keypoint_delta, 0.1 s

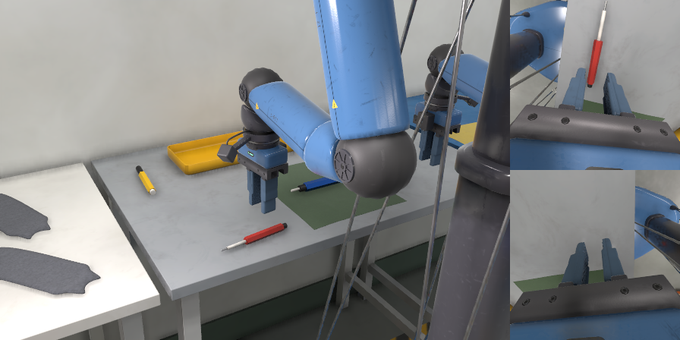R 407 501 1097, 0 100 0, 47 0 -88, 24. L 14 492 872, 1 100 1, -58 0 82, 29. Base. Camera 574, 0 44 90, 100 0 0

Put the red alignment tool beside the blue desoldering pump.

R500500501 L498501497498499498498499499 B500500500
